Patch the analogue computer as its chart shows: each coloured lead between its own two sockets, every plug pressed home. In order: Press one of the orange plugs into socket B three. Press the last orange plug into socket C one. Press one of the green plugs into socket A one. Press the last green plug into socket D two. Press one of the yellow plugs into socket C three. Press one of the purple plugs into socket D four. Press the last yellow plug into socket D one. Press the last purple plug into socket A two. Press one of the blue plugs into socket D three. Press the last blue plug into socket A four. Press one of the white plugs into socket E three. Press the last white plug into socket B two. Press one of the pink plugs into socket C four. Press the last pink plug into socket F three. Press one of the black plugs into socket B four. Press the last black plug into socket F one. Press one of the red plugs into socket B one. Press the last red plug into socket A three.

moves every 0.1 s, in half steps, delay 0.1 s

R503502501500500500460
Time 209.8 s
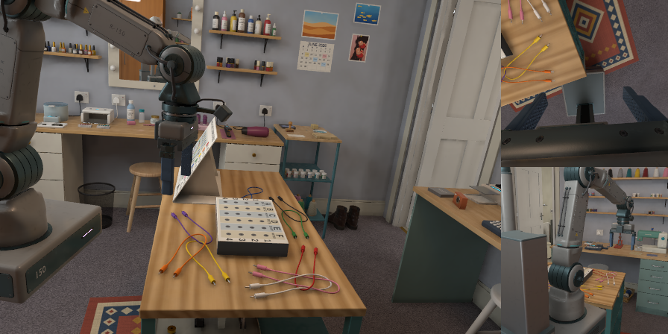C517 R470575438500600500486500401110e391490459

R495496515501498497460
R481484539500494496460
R468470568499488491460
R464462589501486486466
R467460605503484485500
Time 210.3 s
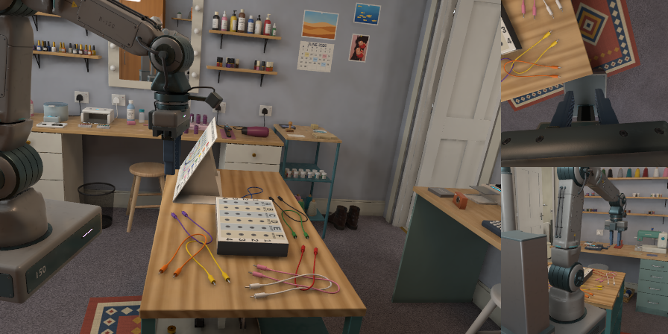C517 R464568451507600501494501400021e378488461

R473458611503482485500
R481460613503482485500
R485460616503482485500
R483460617504482484500
R477460615504482484500
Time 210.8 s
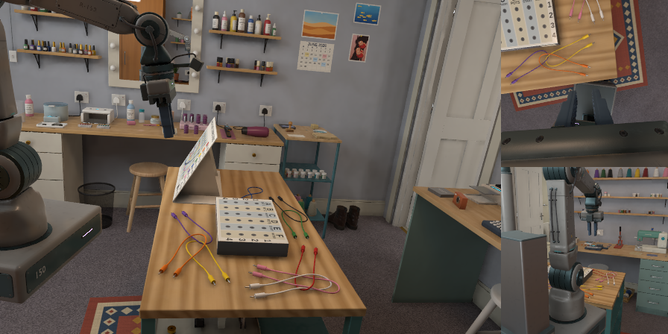C517 R458557482522598505511502401021e361489462

R463460610506482483500
R450458604507482484500
R436460596507482484500
R427460589507482484500
R419462583508482486500
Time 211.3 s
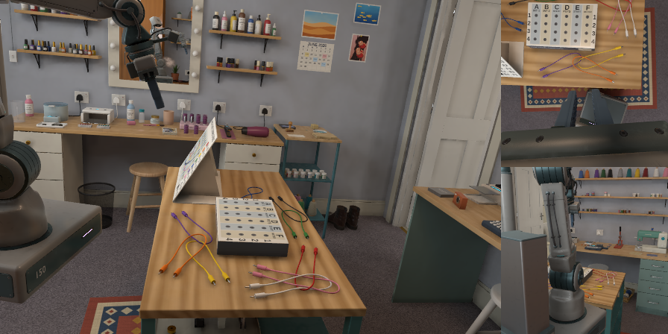C517 R443545509535593514527504404021e346492459

R413464577508482486500
R411468573508484486500
R412472575507484489507
R420478573507486489500
R432486570508488490500
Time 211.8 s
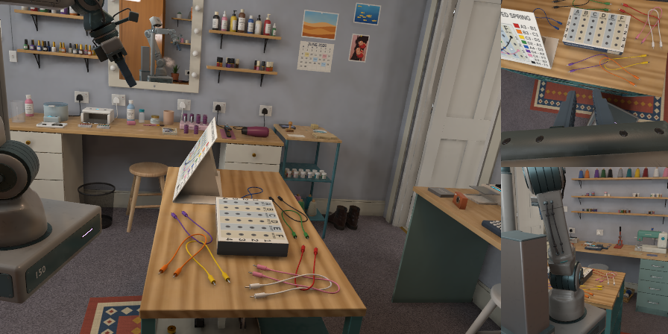C517 R419536530544586526542506409028e332497454

R444496563507488491500
R459504557504490495500
R477508539503494498500
hold
hold
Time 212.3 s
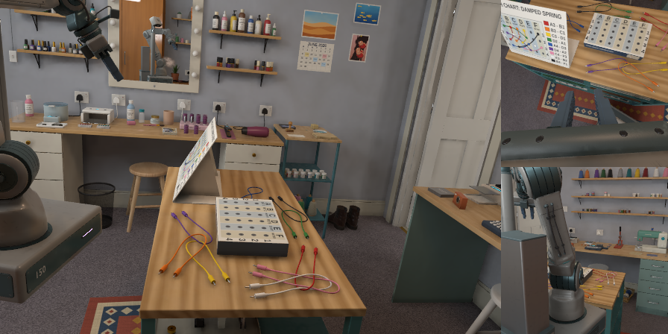C517 R409536542546583532548507413028e329499455

hold
R503502501
R503500501
R502490499e491494496
R503474498e490476494
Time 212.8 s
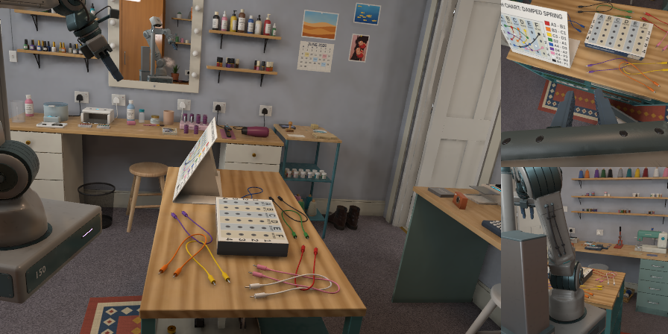C517 R409535542546583532548507413028e330498454

R503460498e491464496
R503452498e491462496
R503452501e492464498
R503458501e490466499
R504468500e487466498
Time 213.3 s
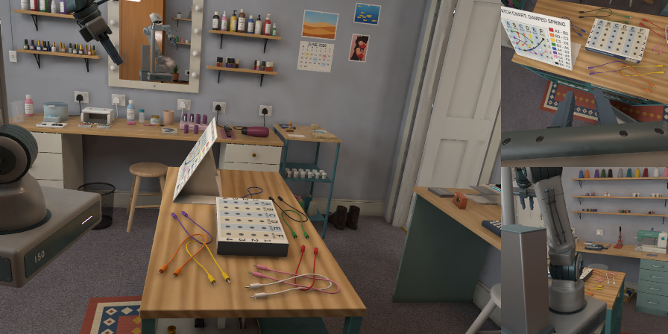C517 R409522542546583532548507413028e330487454

R503480498e486470496
Re488488495
hold
R503502501
hold
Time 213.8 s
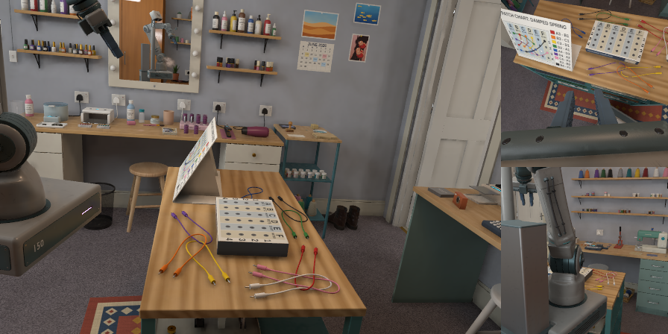C517 R409520542546583532548507413028e330482454

hold
B500500498
B498500492
B496500483
B494500474
B493500466
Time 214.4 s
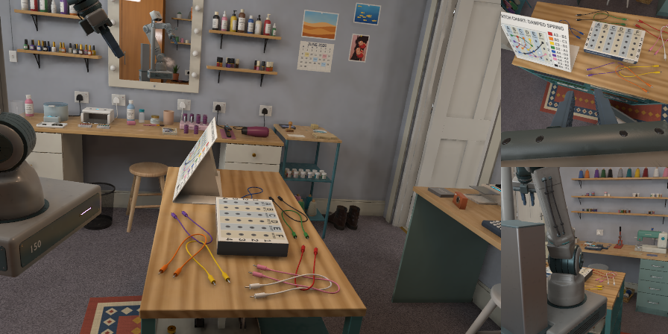C517 R410520540547583530544507411028e328482456

B491500458
R503502498 B490501450
B488501443
B487501438
B485501433
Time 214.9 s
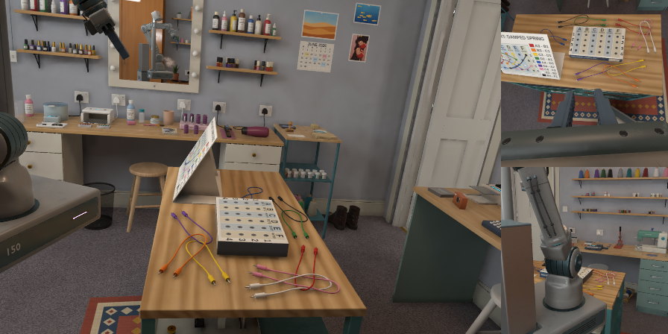C517 R418520530552583521527507404028e321482463

R503502498 B484501428
B483501423
R503502498500502500500 B483502420
B483502418
B482502418
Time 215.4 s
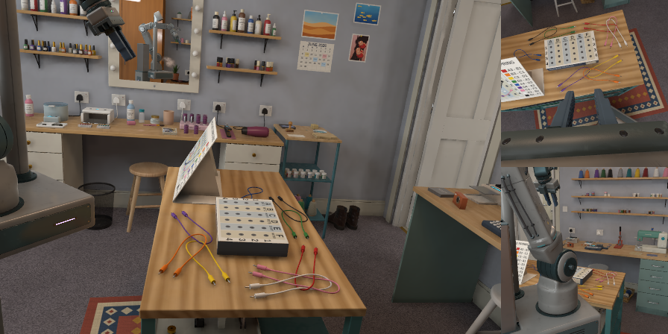C517 R426520511556583504497507400028e314482476

B482502418
B482502418
B483502419
B483502422
B484502425
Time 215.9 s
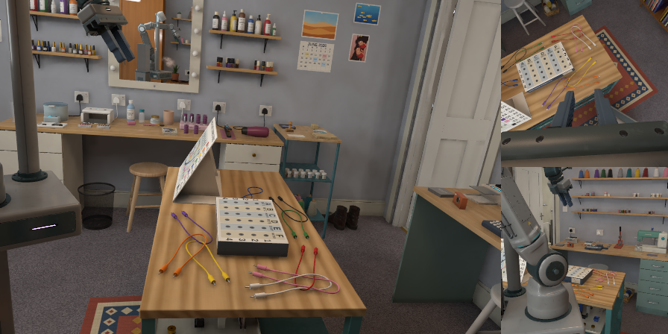C517 R428519491554583487467507406028e310482491

B484502430
B486502434
B487502440
B488502446
B490502453
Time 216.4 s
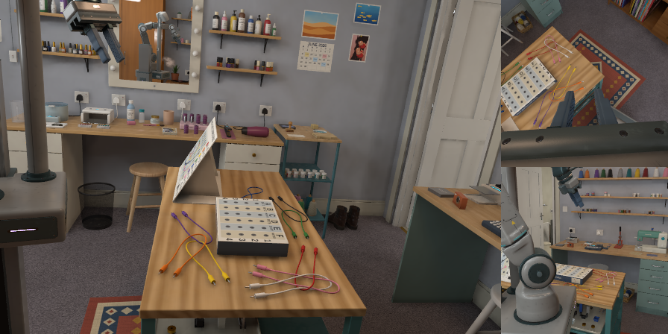C517 R425520475550583475445507417028e310482504

B492502460
R512506509 B494502464
R524508521 B495502474
B496501485
R502502499500498500500 B498501494
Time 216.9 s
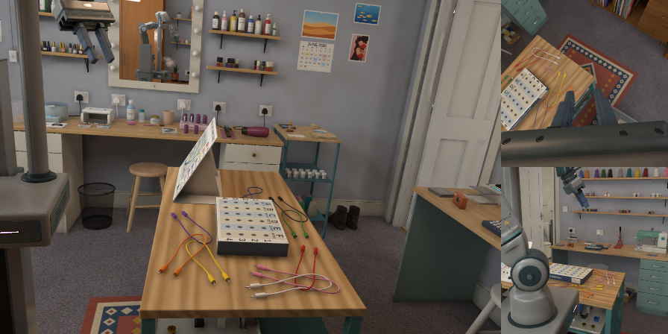C517 R422520469547583469437507423028e313482509

B501501500
B505501503
B508501504
B511501505
B515501506
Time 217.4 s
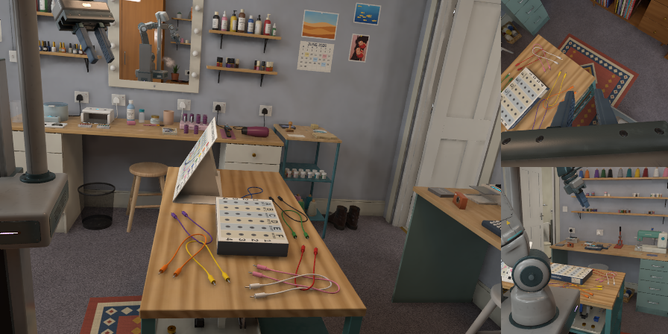C517 R423520467548583471439508421028e314482506

B518501508
B521501509
B524501512
B528501514
B531501514
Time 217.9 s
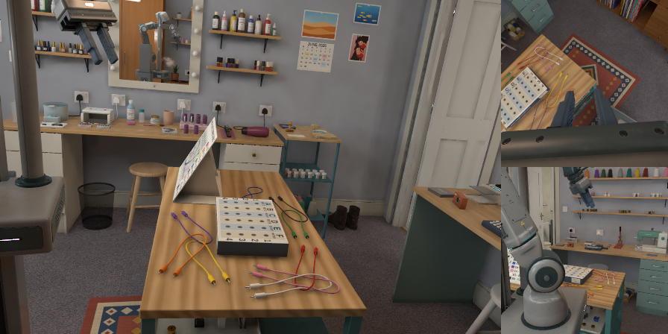C517 R428520463550583474444507417028e316482493

B533501515
B536501518
B540501520
B543501522
B545500524
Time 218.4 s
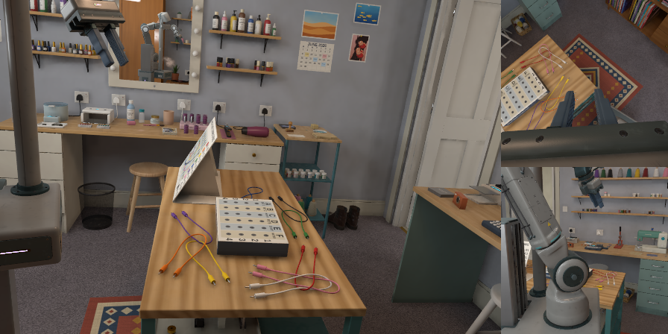C517 R436520454552583479453507412028e320482472

B548500527
B551500531
B553501535
B555501538
B558501540
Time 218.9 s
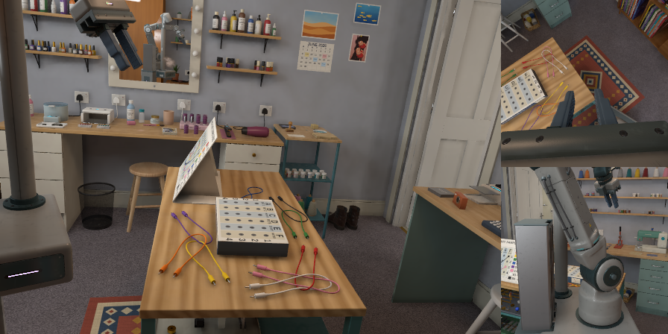C517 R448519441554583487465508406028e332482445

R508504505 B560501542
B562501545
B564502548
B566502551
B568502553
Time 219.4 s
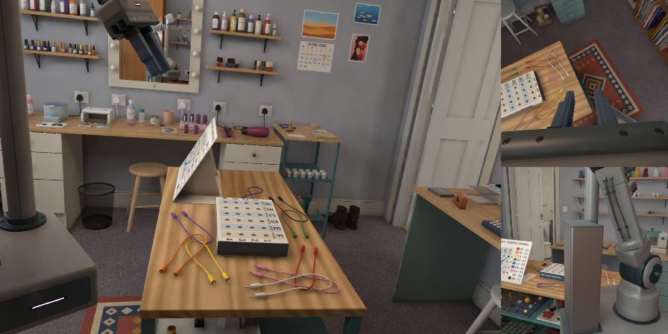C517 R466520430556583496482507402028e351482414

B570503553
B571504558
B572503554
R513506499 B573503553
B574503555
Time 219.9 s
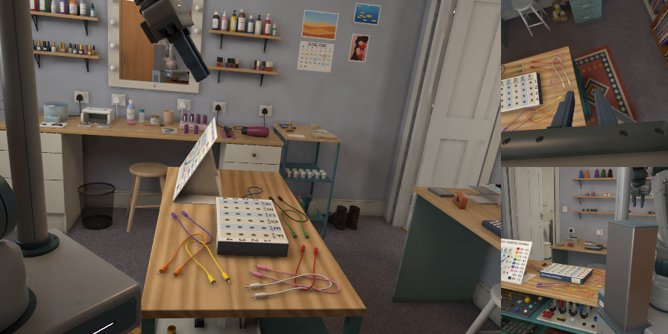C517 R488520422555583507501508400028e380481383

B575504557
B576504558
B577504558
B577504556
B577504557
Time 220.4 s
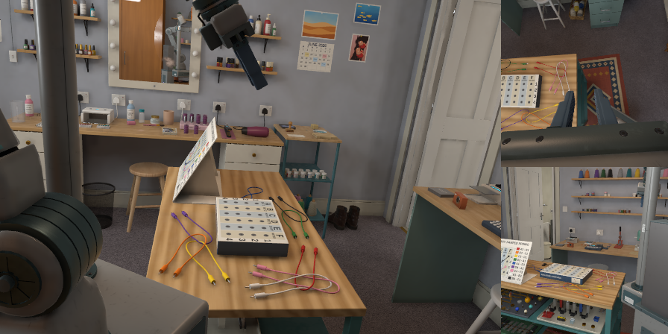C517 R512520417553583519523508403028e414481356

B578504557
B579504556
B576505557
B575505557
B576504553
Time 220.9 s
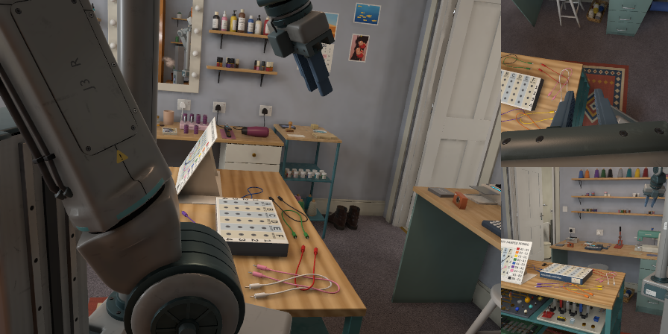C517 R538520420547583530543507410028e453483337

B576504553
B575504555
B574504555
B573504553
B571504553
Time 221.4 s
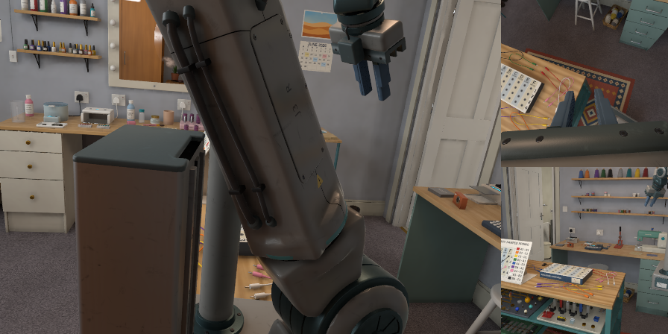C517 R562520424540583539561508421028e495483327

B570504551
B569504550
B567504548
B565504547
B563503545
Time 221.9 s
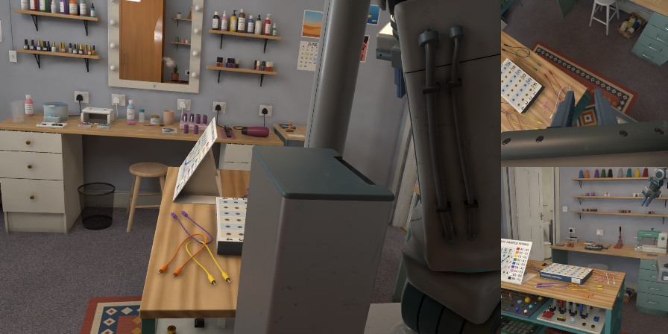C517 R581519435532583546575508434028e536482329

B561503543
B559503542
B557503541
B555503537
B552502535
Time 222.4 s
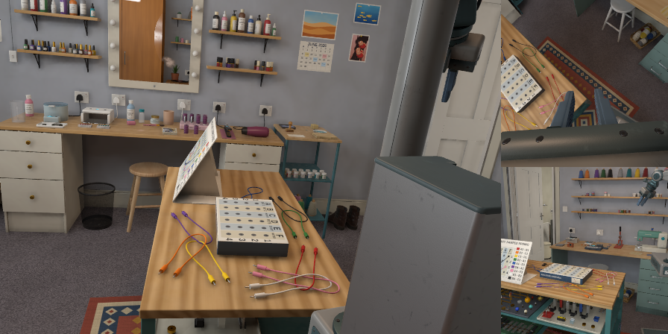C517 R596520447524583551585508448028e569482334

B549502533
B547502532
B544502533
B541501527
R504502500 B538501524
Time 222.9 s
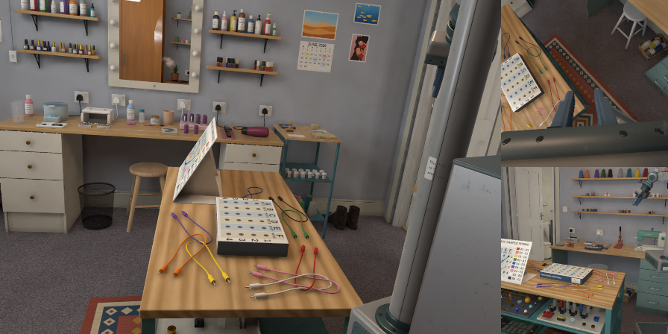C517 R607520459517583553591508459028e595482341

B535501523
B532501521
B529501517
B526500515
B522500512
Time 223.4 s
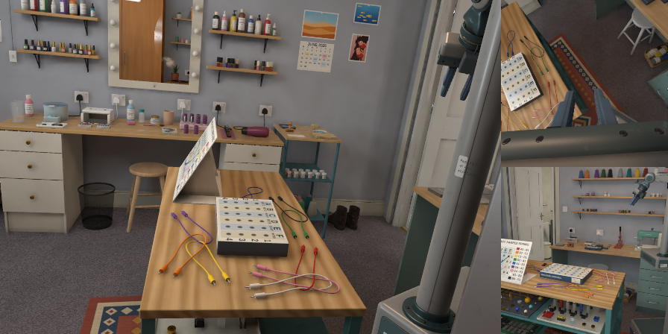C517 R613519466513583555594507467028e611483347

B519500512
B516500511
B513500509
B509500507
B505500506
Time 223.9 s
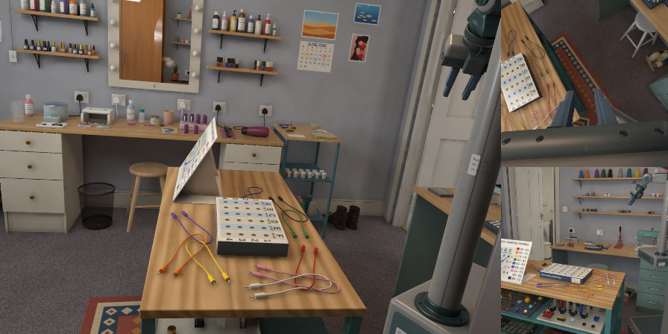C517 R617520471511583555595507470028e619483351

hold
hold
hold
hold
hold
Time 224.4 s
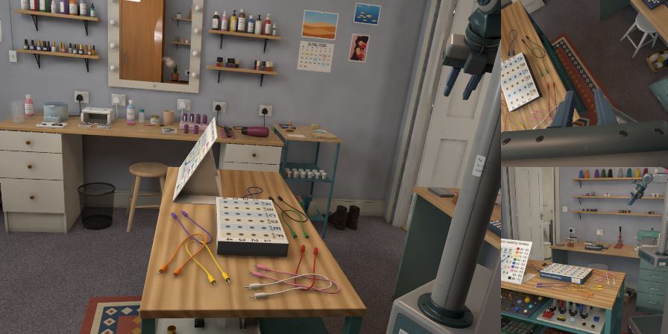C517 R616520470511583555595507471028e619483352

hold
hold
hold
hold
hold
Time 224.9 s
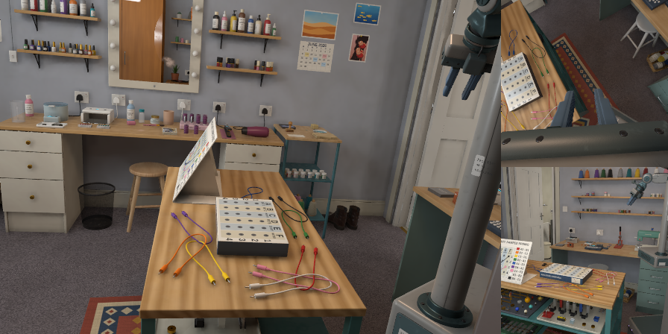C517 R616520471510583555595507471028e619483352

hold
Re512498497
Re522494498
hold
hold
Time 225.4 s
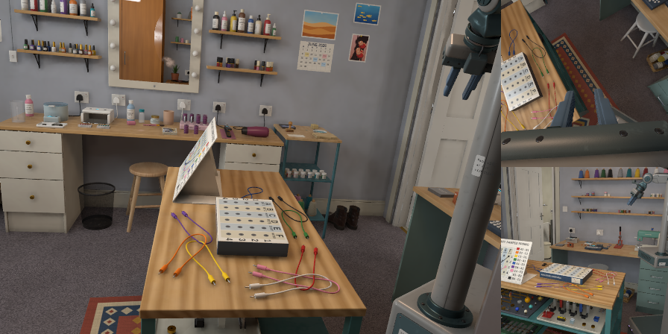C517 R616520470510583555595507471028e622482352

hold
hold
B504500504
B511500510
B519500518
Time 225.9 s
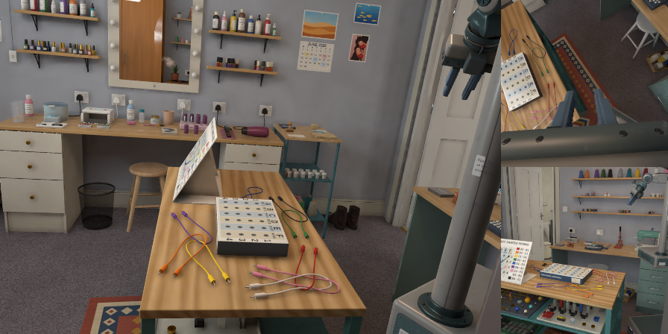C517 R616520471510583555596507472028e623482353

B526501524
R485508523 B533501530
B540501535
B546501540
B550502547
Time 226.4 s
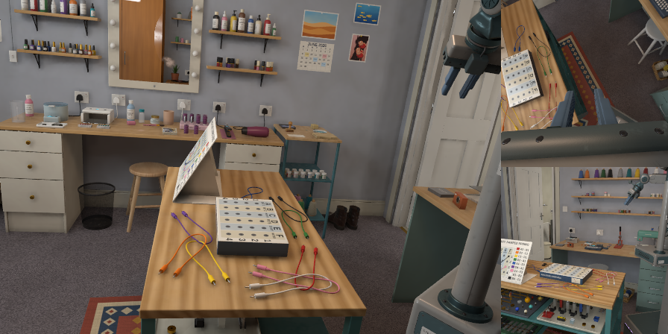C517 R620519480503583556598508484028e641481367

B555503553
R495504503 B560503557
B564503559
B567503561
B569504566
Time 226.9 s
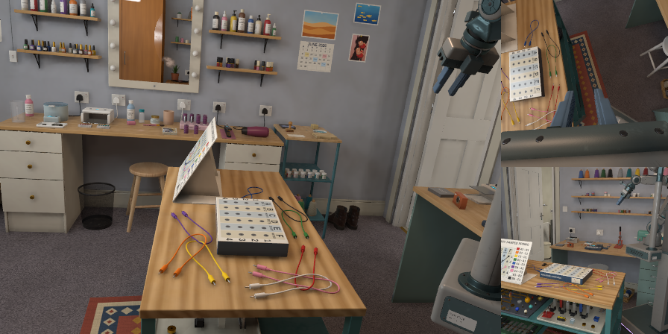C517 R621520500491583554600507505028e668482390

B571505570
B573505570
B573505568
R483498480 B572505568
B570505567
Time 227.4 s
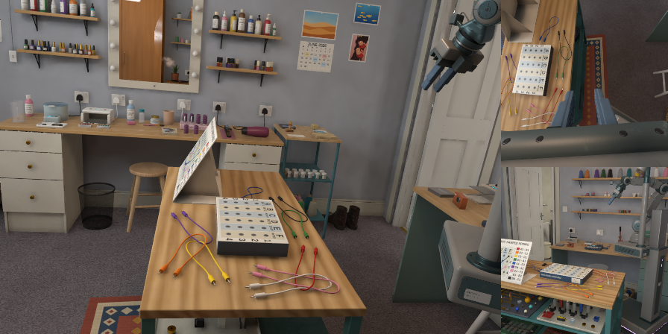C517 R619520518477583551595507531028e694483423

B569505564
B567504562
B563504558
R481508511 B559504555
B555503551
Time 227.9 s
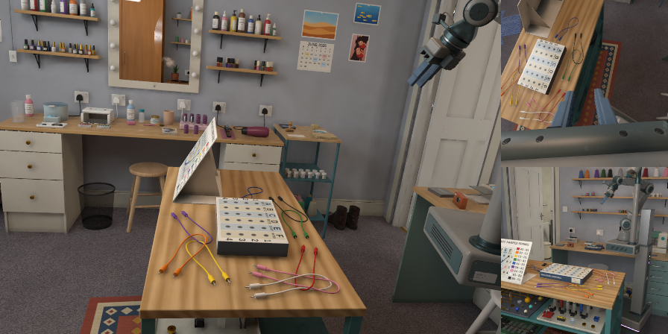C517 R616519533466583545586508551028e704481455

B550503545
B543502540
R508498486 B537502534
B530502526
B524501520
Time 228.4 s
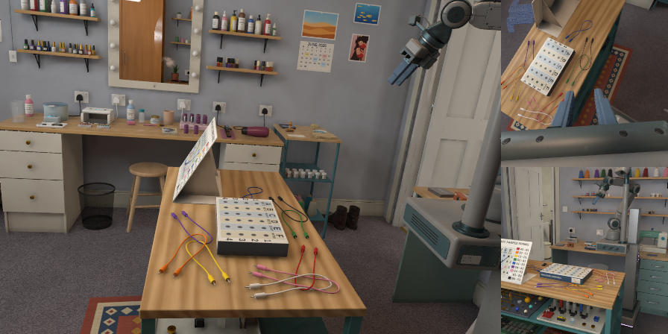C517 R608520545459583538576508565028e712483485

B517501512
R489504502 B509501506
hold
hold
hold
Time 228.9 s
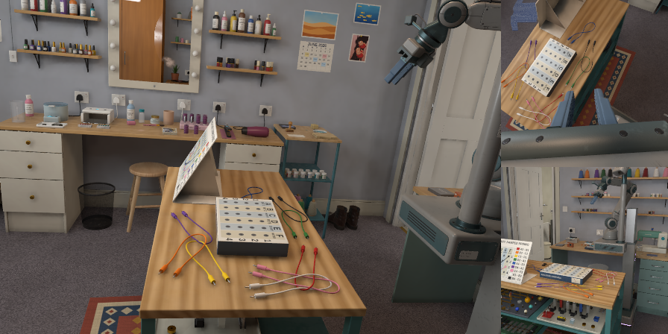C517 R605520549459583537574507566028e712482490

hold
hold
hold
hold
hold
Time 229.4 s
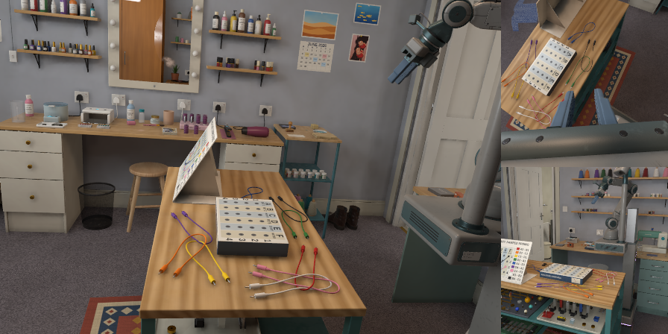C517 R607519547458583537574508567028e711482491

hold
hold
B500500501
B501500504
B503500511
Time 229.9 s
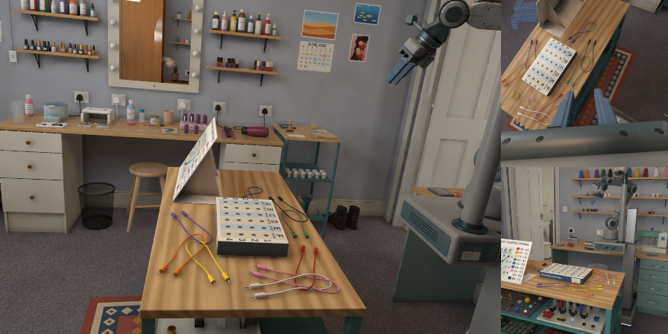C517 R605520548458583537574507567028e711482491

B505500518
B507500525
B509500533
R480508505 B510500537
B512500540
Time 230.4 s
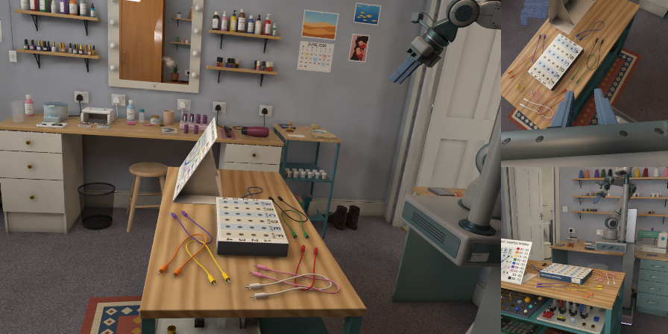C517 R605519541454583533567508574028e712482496

R488506500 B514501545
B515501552
B516501556
B517501561
B519501566
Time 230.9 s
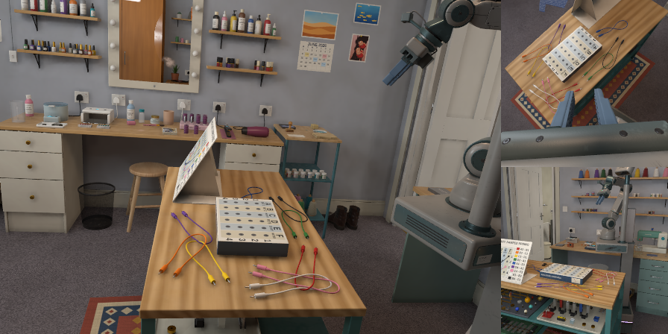C517 R596520528449583523550507587028e713481511

R506498515 B520501571
B521501574
B521501578
R496504498 B522502580
B522502583
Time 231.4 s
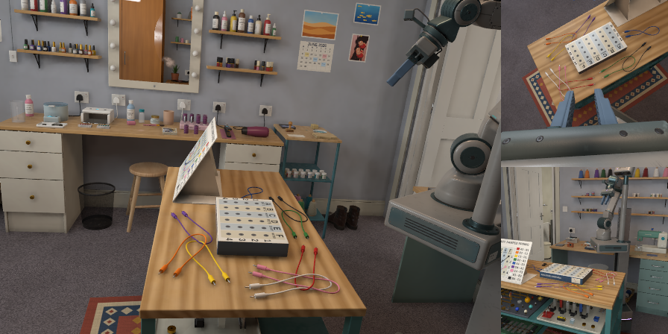C517 R594520515445583509526507596028e712481524

B523502583
B523502584
B524502585
B523502585
B523502584
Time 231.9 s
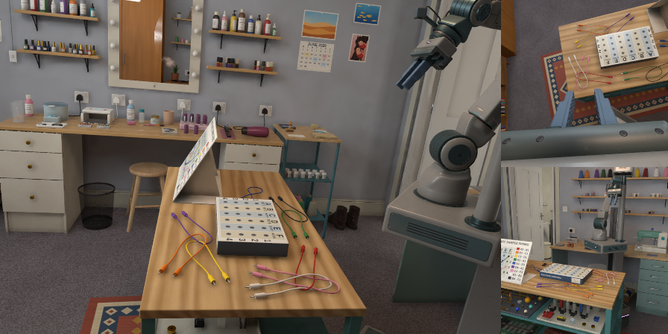C517 R596520495445583489492507599028e703481545

B523502583
B522502581
B521502579
B521502577
B520502574
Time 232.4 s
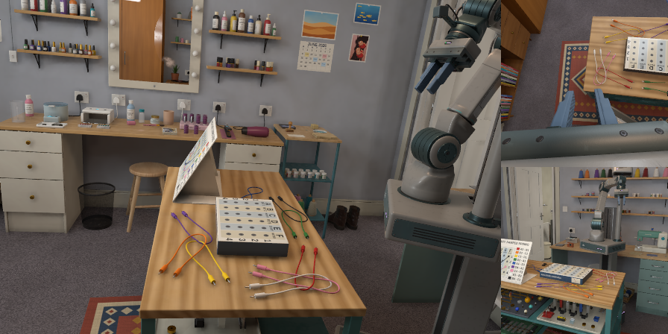C517 R604520478451583473462507592028e690481558

B519502570
B518502565
B517501561
B515501556
B514501552
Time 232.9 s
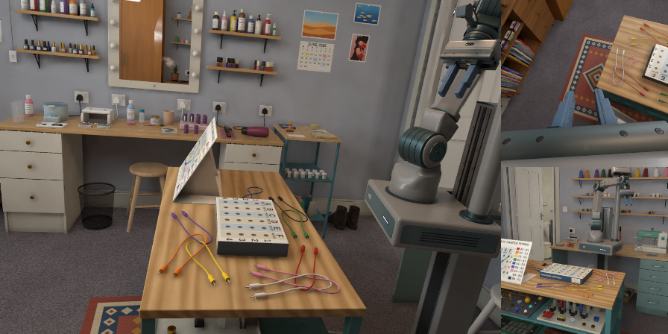C517 R613520467459583463441507581028e678481566

B512501547
B511501541
B510501538
R496502500 B508501531
B506501520
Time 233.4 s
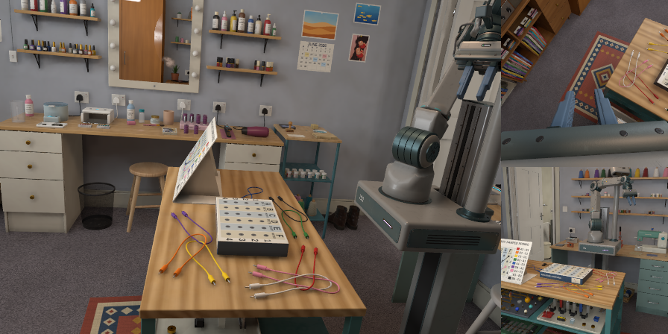C517 R619520462465583457430507571028e670481569

B503501513
R496502500 B501501508
hold
hold
hold
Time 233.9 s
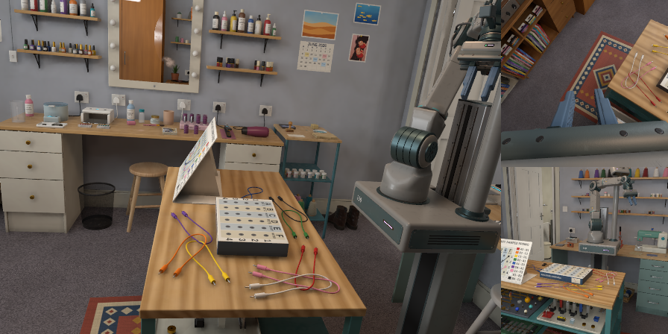C517 R620520461466583456428507569028e668481569

R467510508499512494493 B500500500
R435520515497526488500
R407534520497538479500
R395546522496546474500
R393556523497550472500
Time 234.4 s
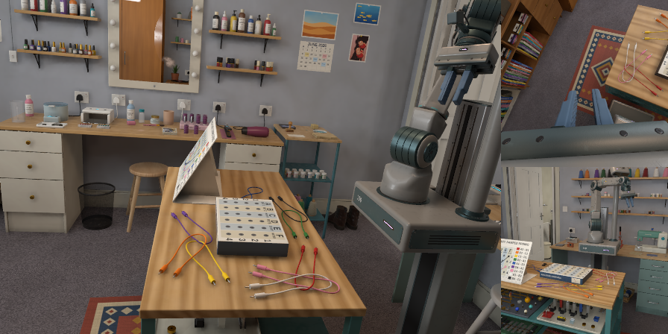C517 R603526465467587463450517585021e665479563

R396568524498552469500
R400576524497552467500
R407582522495552468500
R411584522494552466500
R410582520494552466500
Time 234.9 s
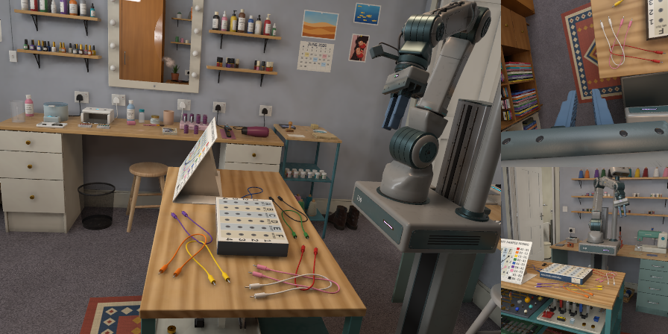C517 R578546472480594473503528596021e647473549

R409582519492552467500
R409582519490550467500
R410582516488548468500
R408582517488548468500
R410582516487546470500
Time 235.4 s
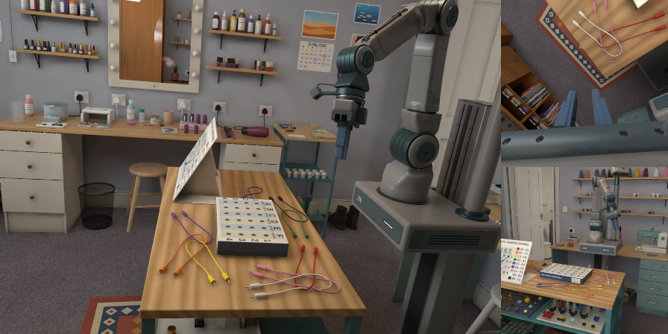C517 R554568477497595470554526580021e617473541

R409580514484546472500
R407580515484546472500
R406580514483544475500
R406580514481542476500
R404578515481542479500
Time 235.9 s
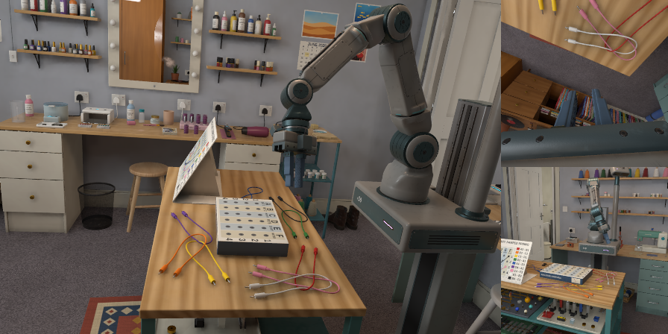C517 R530589481506589456587517546021e586484540

R403578513479542480500
R403578513478542483517
R401578514478540483500
R401578514477540485500
R400578512477538488500
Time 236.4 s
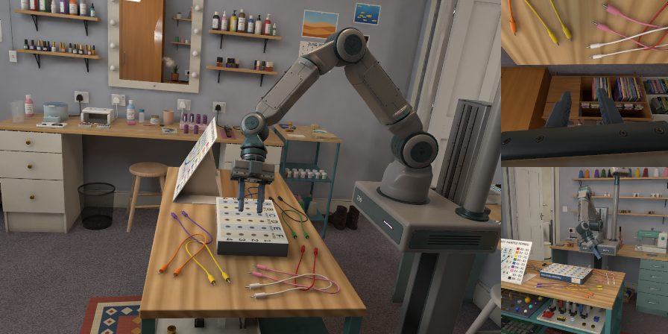C517 R505611485500579438600506507038e560504547

R400576512478536490500
R403572513480530493500
R409566514483524498500
R415560513487520501500
R421554512490516503500
